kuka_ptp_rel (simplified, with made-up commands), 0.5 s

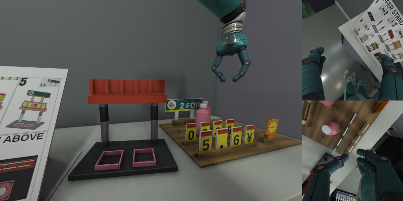R joints 135 28 98 109 53 86 -113, 229 -534 270, -4 6 -100, -99 -11 3, 18, tips 0 -18 145, 12 17 147, -12 17 147. L joints 108 102 -51 122 -75 95 -19, 390 323 376, 50 1 -86, 30 -94 17, 126, tips 0 75 145, 12 -74 147, -12 -74 147. Torso joints 472. Base. Head -46 6. Camera 172 -66 226, 69 -71 -11, -72 -70 0

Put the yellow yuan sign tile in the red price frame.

R: PTP_REL {A1 -8.96, A2 7.42, A3 4.66, A4 6.68, A5 12.38, A6 -8.97, A7 9.10}
R: GRIP(18.1)
L: PTP_REL {A1 0.00, A2 0.06, A3 0.01, A4 0.02, A5 0.03, A6 -0.02, A7 -0.03}
